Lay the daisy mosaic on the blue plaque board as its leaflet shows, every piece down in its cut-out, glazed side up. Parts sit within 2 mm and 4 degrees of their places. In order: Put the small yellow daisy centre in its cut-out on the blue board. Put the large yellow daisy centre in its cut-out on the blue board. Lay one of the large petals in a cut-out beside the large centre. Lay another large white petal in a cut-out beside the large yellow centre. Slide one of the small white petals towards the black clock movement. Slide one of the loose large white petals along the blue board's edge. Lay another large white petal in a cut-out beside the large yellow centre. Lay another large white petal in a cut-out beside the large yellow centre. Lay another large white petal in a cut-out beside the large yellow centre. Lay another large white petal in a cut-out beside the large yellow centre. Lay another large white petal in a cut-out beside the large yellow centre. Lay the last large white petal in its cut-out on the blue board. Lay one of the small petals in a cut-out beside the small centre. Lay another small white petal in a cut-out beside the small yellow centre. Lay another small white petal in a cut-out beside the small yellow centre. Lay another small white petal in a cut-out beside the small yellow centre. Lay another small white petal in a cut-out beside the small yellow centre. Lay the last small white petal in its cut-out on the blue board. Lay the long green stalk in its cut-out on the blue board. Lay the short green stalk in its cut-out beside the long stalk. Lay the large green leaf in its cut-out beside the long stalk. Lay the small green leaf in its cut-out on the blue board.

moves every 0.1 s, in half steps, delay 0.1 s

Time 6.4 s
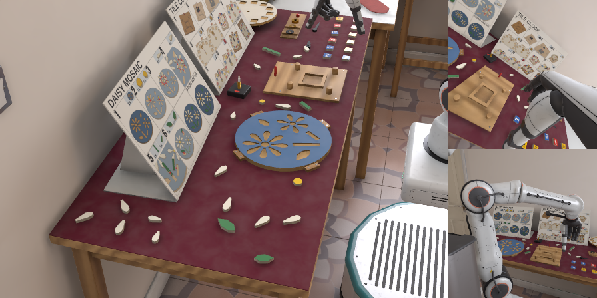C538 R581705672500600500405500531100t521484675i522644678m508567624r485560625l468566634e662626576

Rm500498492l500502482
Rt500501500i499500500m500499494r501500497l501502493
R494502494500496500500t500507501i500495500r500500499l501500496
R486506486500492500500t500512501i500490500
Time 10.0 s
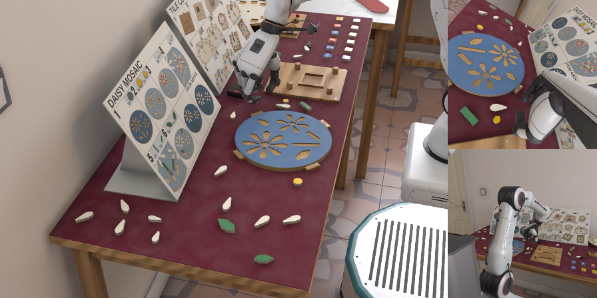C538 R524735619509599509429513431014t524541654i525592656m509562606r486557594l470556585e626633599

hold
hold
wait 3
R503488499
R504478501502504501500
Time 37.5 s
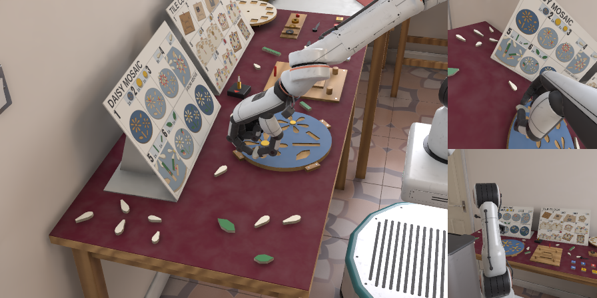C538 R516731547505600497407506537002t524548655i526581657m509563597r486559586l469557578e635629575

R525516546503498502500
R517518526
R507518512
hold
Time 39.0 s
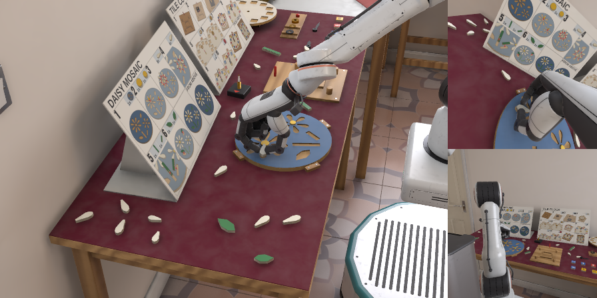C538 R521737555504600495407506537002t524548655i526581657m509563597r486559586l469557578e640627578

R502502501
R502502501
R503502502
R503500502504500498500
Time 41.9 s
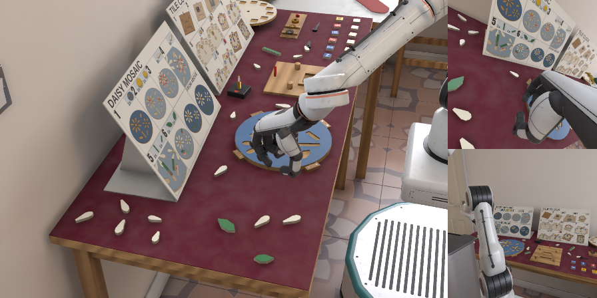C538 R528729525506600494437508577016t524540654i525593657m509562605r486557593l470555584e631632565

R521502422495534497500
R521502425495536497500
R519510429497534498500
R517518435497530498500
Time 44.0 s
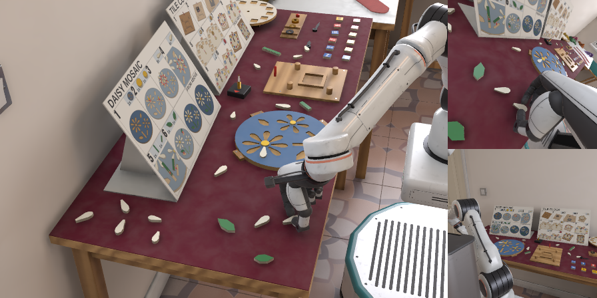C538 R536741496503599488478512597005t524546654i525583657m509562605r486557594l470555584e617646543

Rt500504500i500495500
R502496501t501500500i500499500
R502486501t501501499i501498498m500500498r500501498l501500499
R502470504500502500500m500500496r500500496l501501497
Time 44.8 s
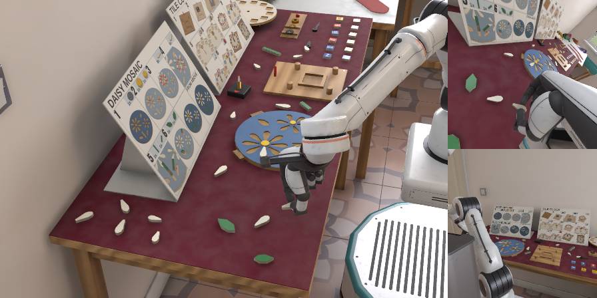C538 R536731500502599488487512598002t525548655i526581657m509562599r486557589l470556580e618645546

R496492563504536498500
R495498564504538498500
R495500564504538498500
R495500564506538499500
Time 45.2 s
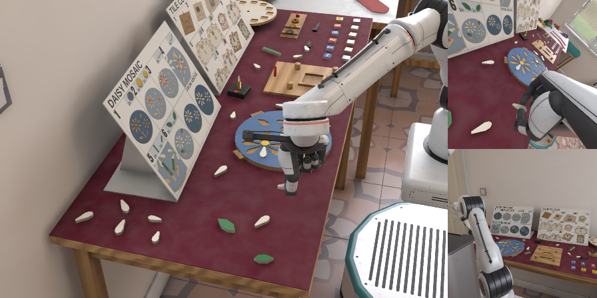C538 R534729513499599490514510598002t525548655i526581657m509562597r486558587l470557578e616644550

R497500565506536499500
R498500564504536498500
R495500564504538498500
R495500562504538498500
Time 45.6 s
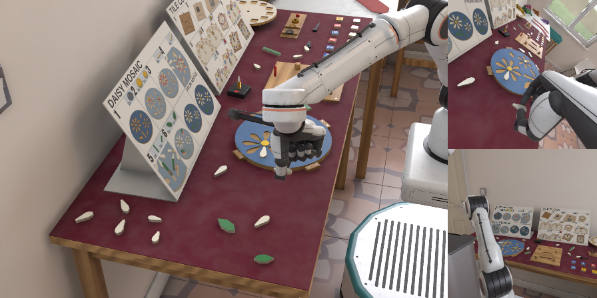C538 R533729529497600493544508589002t525548655i526581657m509562597r486558587l470557578e611644555

R496500563504536498500
R496500563502536497500
R495500564502536497500
R496500563503536499500
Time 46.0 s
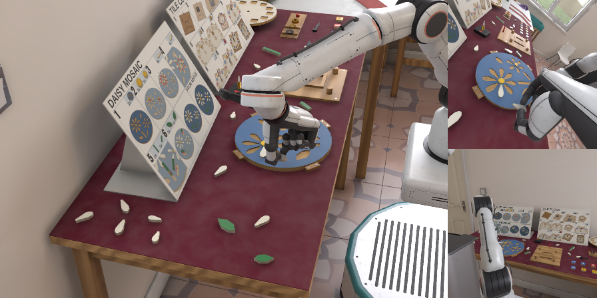C538 R532729540497600495565505576002t525548655i526581657m509562597r486558587l470557578e608645559

R496502560503534499500
R496506555502532497500
R498516547502526497500
R500524536501520498500
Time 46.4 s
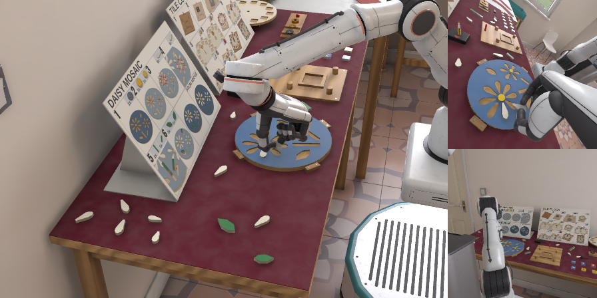C538 R530730553498600498582503558002t525548655i526581657m509562597r486558587l470557578e604646565

R501522520501512498500
R501518510
R503510502
hold
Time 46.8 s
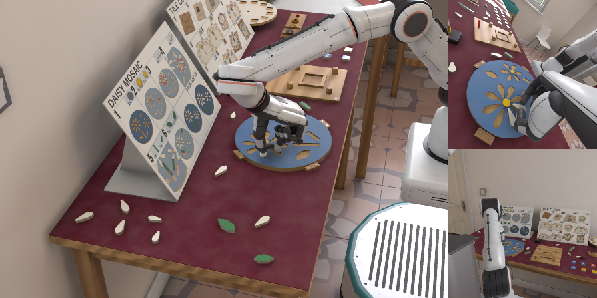C538 R530735557499600498586502552002t525548655i526581657m509562597r486558587l470557578e601648567

hold
R500498500499500502500
hold
hold
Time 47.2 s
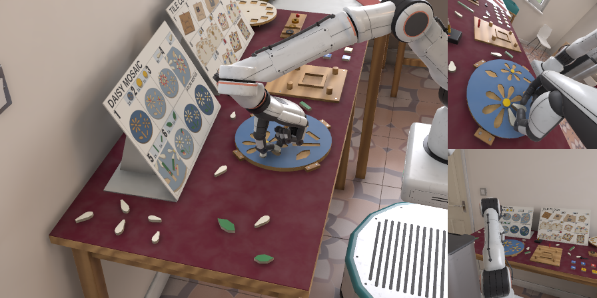C538 R530736556498600498586503552002t525548655i526581657m509562597r486558587l470557578e602648567

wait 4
R504502501507502504500
R504506501512504508500
R503506499508504506500
R502504501
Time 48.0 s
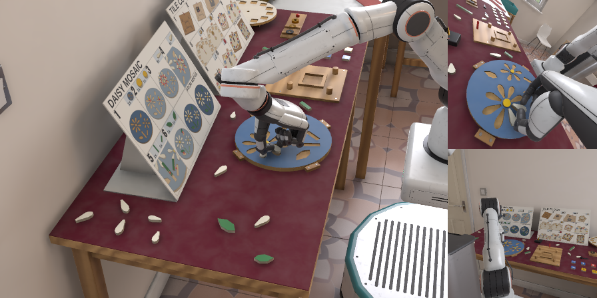C538 R530736557495600502586503550002t525548655i526581657m509562597r486558587l470557578e602647566

R502504501
hold
R503500499498500499500
R501500498497500498500
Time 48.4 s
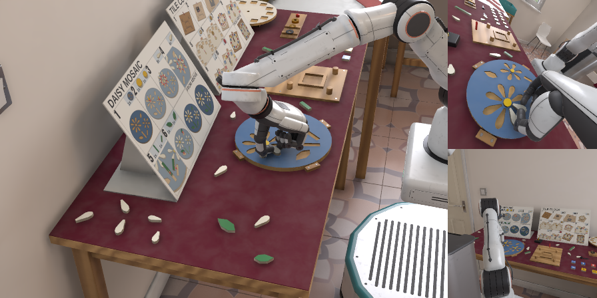C538 R530738557495600504587503550002t525548655i526581657m509562597r486558587l470557578e602648565

R500502500495500497500
R501502503492500497500
hold
hold
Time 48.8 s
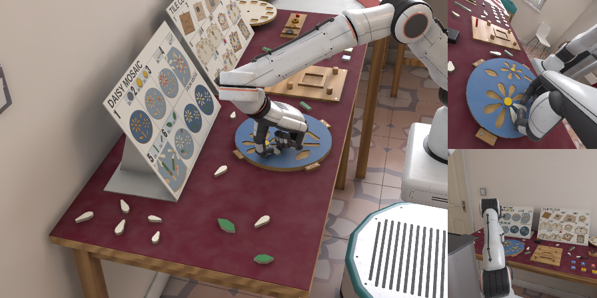C538 R530738556497600500587503550002t524548655i526581657m509562597r486558587l470557578e601648566

R503500502
hold
R502500501498500499500
hold
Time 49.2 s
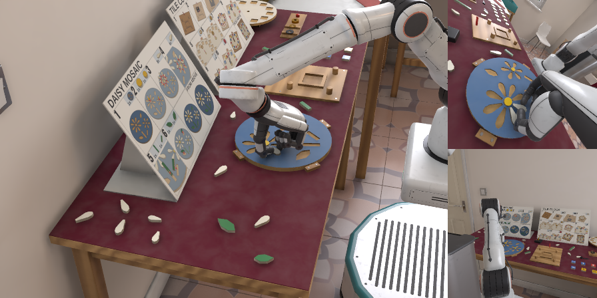C538 R530738556497600499587503550002t524548655i526581657m509562597r486558587l470557578e601648566

hold
R502500501500498500500t501503498i500498499r500501499
Rt500501500i500499500r500500499
R502498501t500499500i500501500r500499500
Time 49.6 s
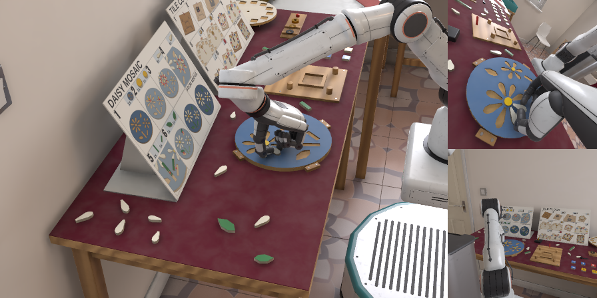C538 R530738556497600499587503550002t525548655i526581657m509562597r486558587l470557578e601648566

R502496501500502500500t500498500r500499500
R502486501t500497500i500503500
R502476501t500497500i500505500m500500501r500500501l500500501
R503470502499498502500t500495500i499508500m500500504r500500503l500500502
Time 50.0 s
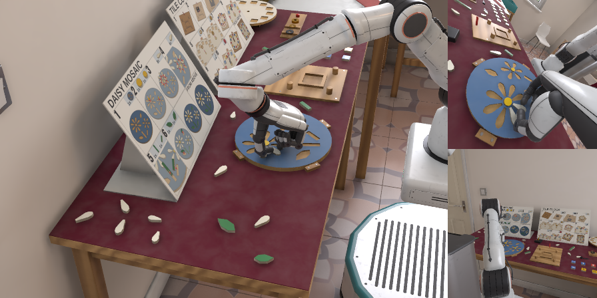C538 R530737556498600499587503550004t525546655i526582657m509562597r486557587l470557578e601648566

R504474505499496502500t500497499m500500506
R505476511498486503500i499504499m500500506r500500503l500500502
R504478515497476505500r500500503l500500502
R505478521496470507500t500501500m499500502r500500503l500500502
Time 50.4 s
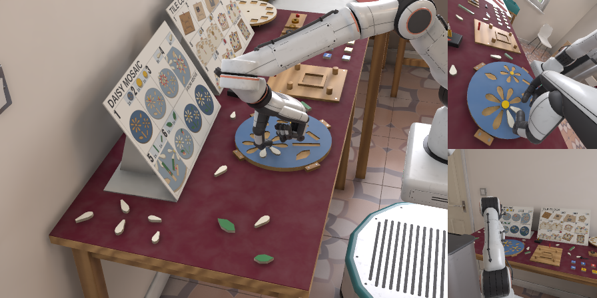C538 R530732557496600497584505554012t524543654i525590657m509562603r486557590l469557580e604646567

R508480524494466508500r500500503l500500502
R508480527493464507500
R507478526493466507500m500500501l501499501
R507480526493466507500l501499501
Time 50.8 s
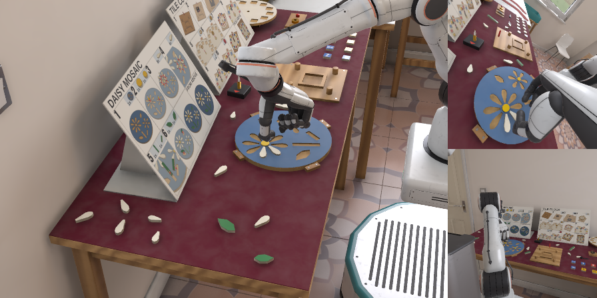C538 R531728562492599491568512573011t525543654i525590656m508562605r486557593l469557583e613638570

R507480526493466507500
R506480523492468504500l500499501
R504482522492470504500
R504486519493474503500
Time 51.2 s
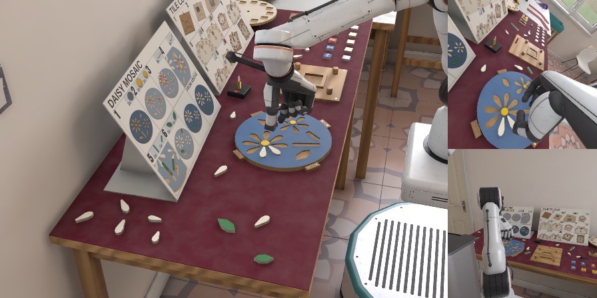C538 R531724567491598482547520586011t525543654i525591656m509561605r486557594l470556584e623633574

R503488517496480502500
R504490512498486503500
R503492507498492503500l501500500
hold
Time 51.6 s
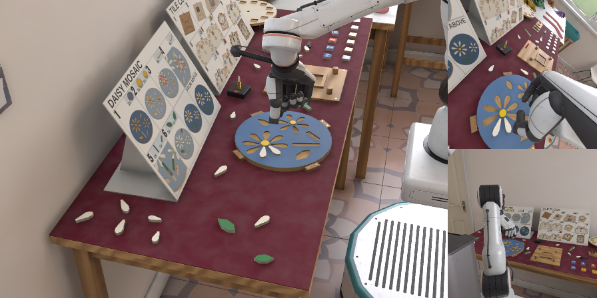C538 R532722570492597477531524592011t525543654i525591656m509561605r486557594l469555584e629630577

R502498501500500500500
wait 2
Ri499500501
Rt518506504i498510507m500501503r499500502
Rt549531498i496553511m498517546r499500524l500499506
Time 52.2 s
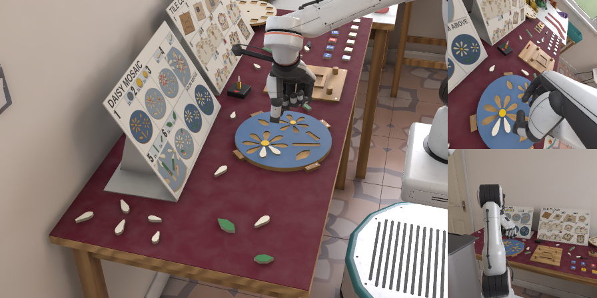C538 R532721570493597476530525592011t525543654i525591656m509561605r486557594l470555584e630630577

Rt564556482i506589497m496578573r494538569l495511541
Rt550575462i513593477m497641542r489611566l483559563
Rt510576450i512559471m500638492r490639523l468607536
Rt488552464i509524481r495609477l477602499
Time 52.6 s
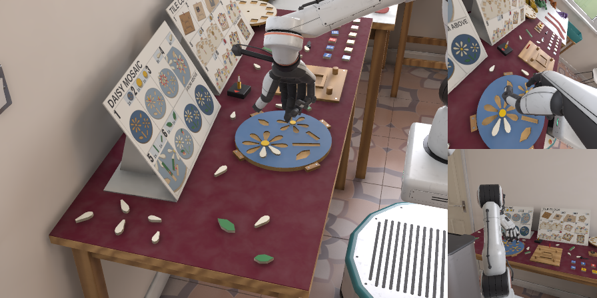C538 R532722570493597476530525592040t592595641i528677658m505636680r481594664l466567628e630630577

Rt487524483m501515488r501534482l491550485
R502498501t493503501i504496505m500489509r501504496l500514490
Rt496489514i504486513m500426531r502459523l501491506
Rt485479523i503468525m501364497r506391510l511440516
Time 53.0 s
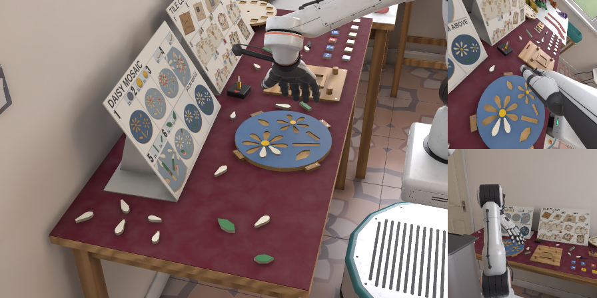C538 R532721570493597476530525592038t583645607i538701641m506708654r476694649l442663632e630630577

Rt472472522i502463525m501365439r509363454l523394485
Rt472478513m501420418r508403417l523405445
Rr504468427l520453436
Rt492496501i500494503l508495462
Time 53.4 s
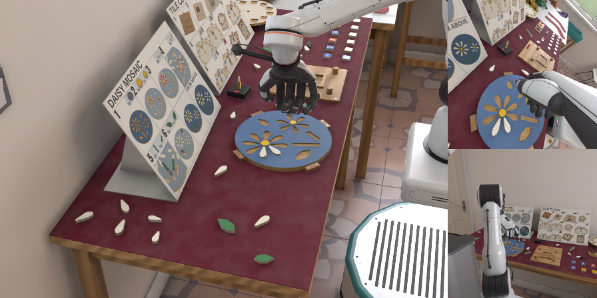C538 R532721570493597476530525592000t555618633i541662669m507558614r485553615l462559619e630630577

Rt498496502m500500491l500501486
Rt498497501i491502500m500501493l500500497
Ri493517492
Rt499499500i496516492m500501498
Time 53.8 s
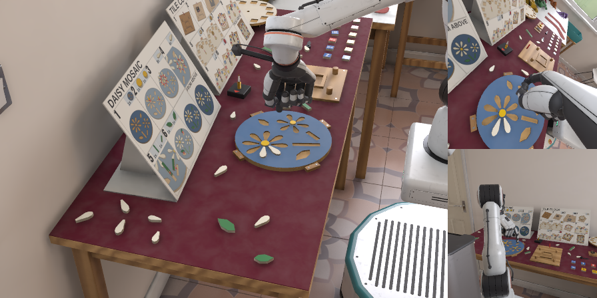C538 R532721570493597476530525592000t548612634i539657672m508556593r486553585l469553580e630630577

Ri501514492
Ri502513492
Ri501513491
Ri501511492
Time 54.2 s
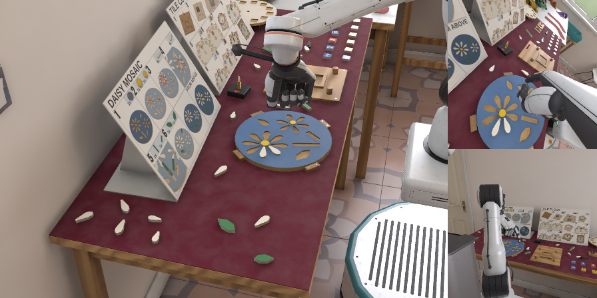C538 R532721570493597476530525592000t547611634i535677662m508557591r486553585l469552581e630630577

Ri501507494
Ri501508493
Ri501507493
Ri501508492
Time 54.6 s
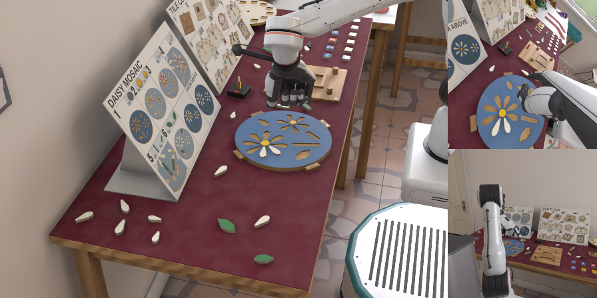C538 R532721570493597476530525592000t547611634i536690652m508557591r486553585l469552581e630630577

Ri501507492
Ri501508491
R502498501500498500500i501506493
R502498504500494500500
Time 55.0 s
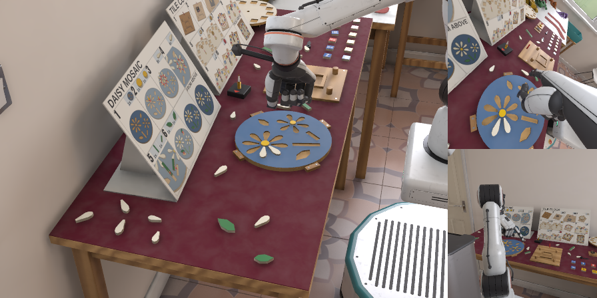C538 R532721570493597476530525592000t547611634i538701640m508557591r486553585l469552581e630630577

R503498509500490500500
R503498514497484501500
R502498518497476501500
R504500522499468502500
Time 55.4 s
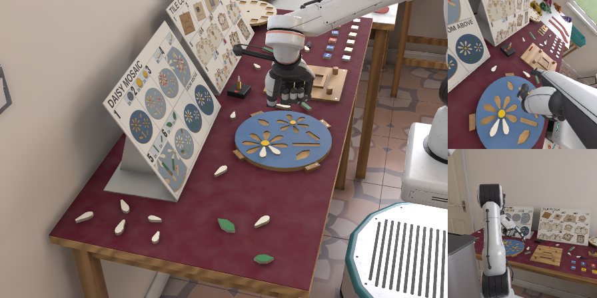C538 R532721571495597475523525594000t547611634i538703638m508557591r486553585l469552581e632630578

R504498522499466502500
R505498525497464501500
R504498527497464501500
R503498524497464501500
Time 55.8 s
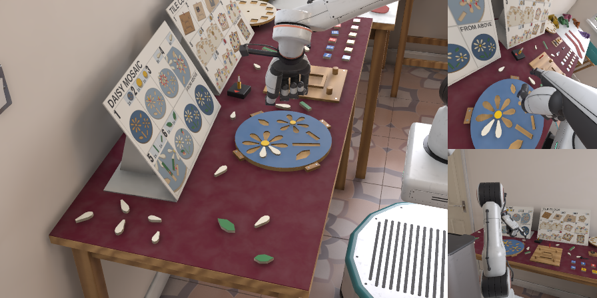C538 R533722576501596473499527596000t547611634i538703638m508557591r486553585l469552581e637628580

R503496524499466502500
R503498524499466502500
R505498525497464501500
R503498524497464501500
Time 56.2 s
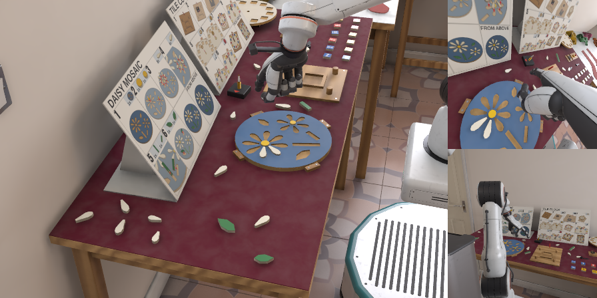C538 R533722582510596472470529591000t547611634i538703638m508557591r486553585l469552581e643627582

R503498524499466502500
R504498522500466500500
R504498522498464499500
R502498523497464501500
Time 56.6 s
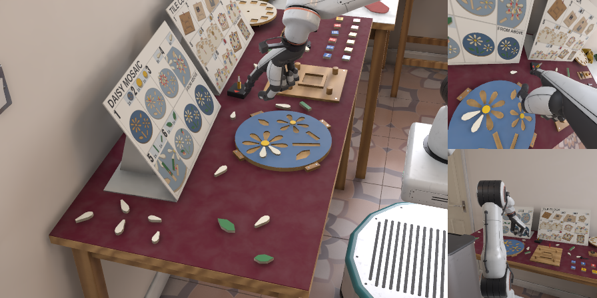C538 R534722586517595474449531580000t547611634i538703638m508557591r486553585l469552581e645626583

R502498523497466501500
R504498522498466499500
R504498522498464499500
R503498521498464499500
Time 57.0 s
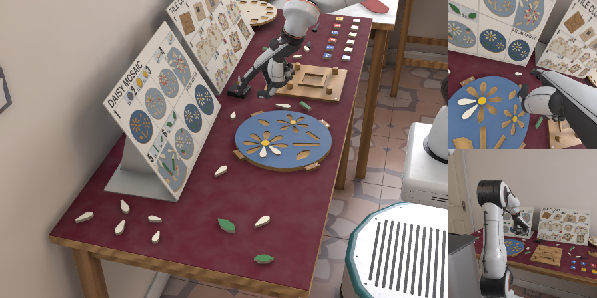C538 R535722591525594478430533563000t547611634i538703638m508557591r486553585l469552581e646626584

R503498521498466499500
R504498522498466499500
R504500522498464499500
R504504519498466499500
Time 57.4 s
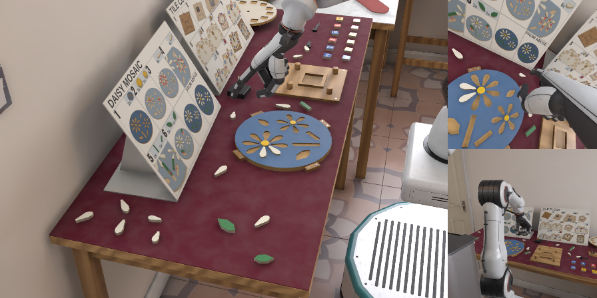C538 R535721596532594485416535541000t547611634i538703638m508557591r486553585l469552581e646626585

R505508518498470499500
R504516515500476500500
R504522512500480500500
R503524507500488500500
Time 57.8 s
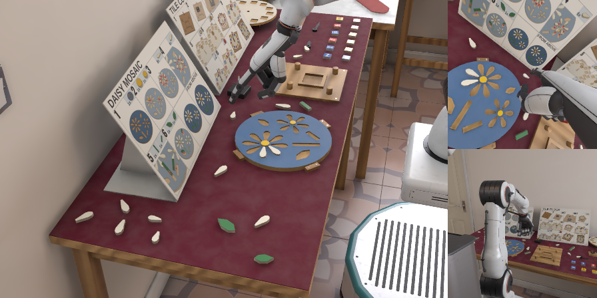C538 R536723600535593492409536520000t547611634i538703638m508557591r486553585l469552581e644626586

R502520504
R502512501
hold
hold
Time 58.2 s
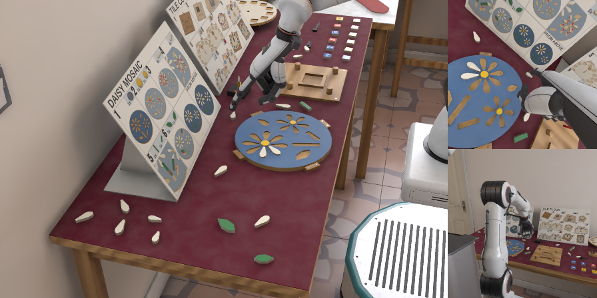C538 R536728601536593494408536515000t547611634i538703638m508557591r486553585l469552581e642627587

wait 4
R503498499
hold
hold
hold
R502508501
R503516499
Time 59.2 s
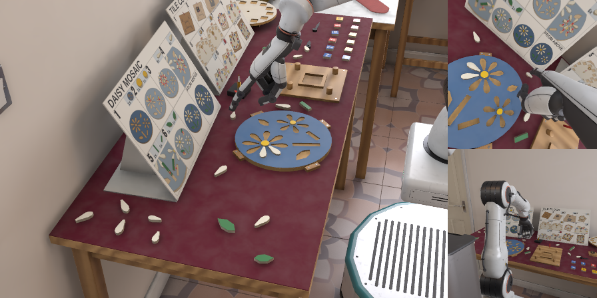C538 R536728601536593494408536515000t547611634i538703638m508557591r486553585l469552581e643627587

R503518499
R500514500
R502510501
R502508501
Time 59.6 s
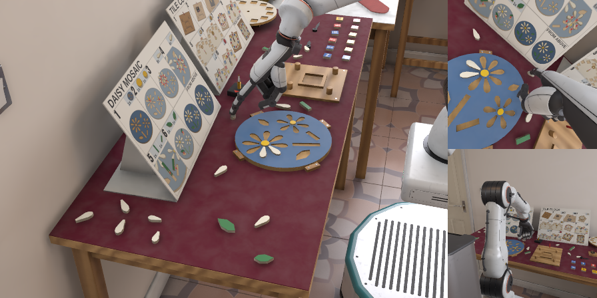C538 R536732601536593494408536515000t547611634i538703638m508557591r486553585l469552581e641627587

R502504504
R503504507i499500500
R505502513
R507502519499500497500i498500501
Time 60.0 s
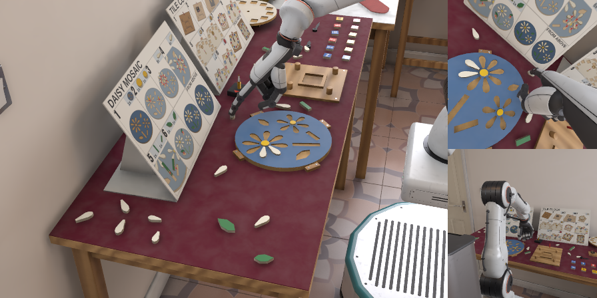C538 R536732601534594494408535515000t547611634i539704637m508557591r486553585l469552581e642627587

R507502526i497499502
R508500534i497498503
R510500538i497496504
R509502540i500499501
